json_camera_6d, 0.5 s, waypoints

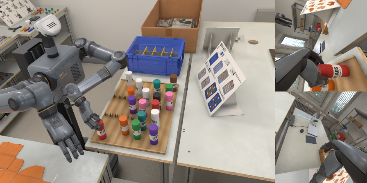R -248 196 848, 8 77 64, 63 46 -63, 96, tips 17 -13 122, 29 106 123, 6 107 125, -18 107 121. L -207 171 1202, 66 55 51, -20 -52 83, 41, tips 16 -15 124, 26 -72 125, 6 -73 125, -13 -40 67. Camera 1895, -8 -77 -63
{"right": {"position": [-0.248, 0.196, 0.848], "rotation": [0.771, -0.453, 0.449, 0.633, 0.457, -0.625], "gripper": 0.096, "thumb": [0.017, -0.013, 0.122], "index": [0.029, 0.106, 0.123], "middle": [0.006, 0.107, 0.125], "ring": [-0.018, 0.107, 0.121]}, "left": {"position": [-0.207, 0.171, 1.202], "rotation": [-0.726, 0.648, 0.231, -0.204, -0.523, 0.827], "gripper": 0.041, "thumb": [0.016, -0.015, 0.124], "index": [0.026, -0.072, 0.125], "middle": [0.006, -0.073, 0.125], "ring": [-0.013, -0.040, 0.067]}}

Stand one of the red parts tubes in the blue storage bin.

{"right": {"position": [-0.248, 0.196, 0.848], "rotation": [0.771, -0.452, 0.449, 0.633, 0.457, -0.625], "gripper": 0.096, "thumb": [0.017, -0.013, 0.122], "index": [0.029, 0.106, 0.124], "middle": [0.006, 0.107, 0.125], "ring": [-0.018, 0.107, 0.121]}, "left": {"position": [-0.209, 0.151, 1.187], "rotation": [-0.726, 0.648, 0.231, -0.204, -0.524, 0.827], "gripper": 0.022, "thumb": [0.018, -0.039, 0.120], "index": [0.025, -0.061, 0.123], "middle": [0.006, -0.061, 0.122], "ring": [-0.013, -0.040, 0.061]}}
